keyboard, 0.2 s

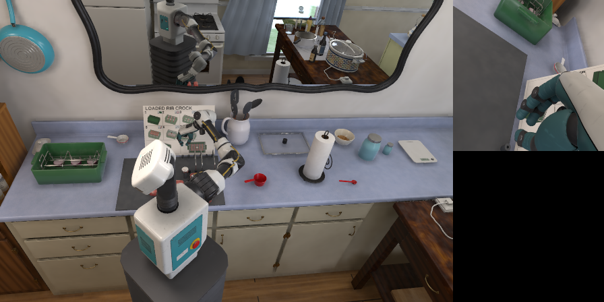R -151 1149 1332, -11 99 0, -99 -11 2, 10, tips 15 34 125, 24 59 126, 6 59 126, -10 40 66, -21 40 59. Base. Camera 1312, 5 66 75, 100 -7 0

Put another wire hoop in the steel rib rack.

> s1 x1 B -12 -10 -1.3
